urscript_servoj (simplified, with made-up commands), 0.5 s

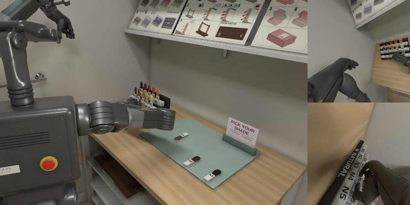R joints 51 65 -59 101 -5 -67 14, 568 -515 65, 25 -90 -35, 96 26 0, 12, tips 17 28 107, 18 65 108, 7 45 62, -10 43 55, -22 42 51. L joints 136 -9 -69 39 89 -90 25, 512 -123 508, 7 -4 -100, -86 50 -8, 96, tips 15 12 123, 21 -106 124, 4 -106 125, -13 -107 122, -28 -104 102. Torso joints 222. Base. Camera -660 -179 650, 87 -30 -39, -31 -95 3
right: servoj([0.8882, 1.1345, -1.0287, 1.7641, -0.0853, -1.1711, 0.2398])
right: rq_move(223)
right: set_thumb([0.017, 0.028, 0.107])
right: set_index([0.018, 0.065, 0.108])
right: set_middle([0.007, 0.045, 0.062])
right: set_ring([-0.010, 0.043, 0.055])
right: set_little([-0.022, 0.042, 0.051])
left: servoj([2.3740, -0.1594, -1.2124, 0.6740, 1.5450, -1.5696, 0.4279])
left: rq_move(0)
left: set_thumb([0.015, 0.012, 0.123])
left: set_index([0.021, -0.106, 0.124])
left: set_middle([0.004, -0.106, 0.125])
left: set_ring([-0.013, -0.107, 0.122])
left: set_little([-0.028, -0.104, 0.102])
set_torso([0.222])
set_base([0.000, 0.000, 0.0000])

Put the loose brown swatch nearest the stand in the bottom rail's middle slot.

right: servoj([0.8858, 1.1306, -1.0285, 1.7788, -0.0894, -1.1884, 0.2399])
right: rq_move(211)
right: set_thumb([0.017, 0.025, 0.107])
right: set_index([0.016, 0.069, 0.108])
right: set_middle([0.007, 0.043, 0.072])
right: set_ring([-0.010, 0.040, 0.063])
right: set_little([-0.021, 0.040, 0.057])
set_base([0.000, 0.000, 0.0002])
